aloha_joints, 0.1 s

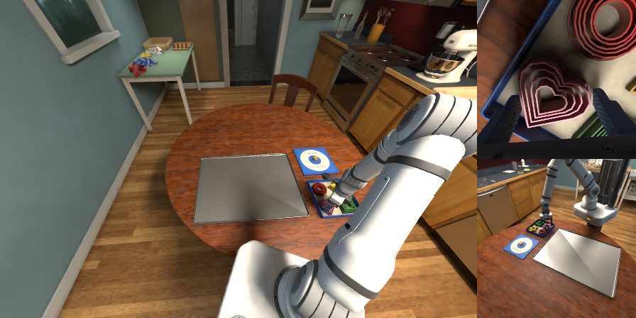R joints 18 39 122 0 19 98, 479 -135 782, 0 0 -100, 90 -43 0, 79. Torso joints 488. Base. Camera -2 176 1517, 62 22 -75, 33 -94 0
[0.310, 0.688, 2.123, -0.007, 0.327, 1.716, 0.72, 0.488, 0.000, 0.000, 0.000]

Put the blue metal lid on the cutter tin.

[0.310, 0.666, 2.127, -0.007, 0.344, 1.716, 0.79, 0.488, 0.000, 0.000, 0.000]
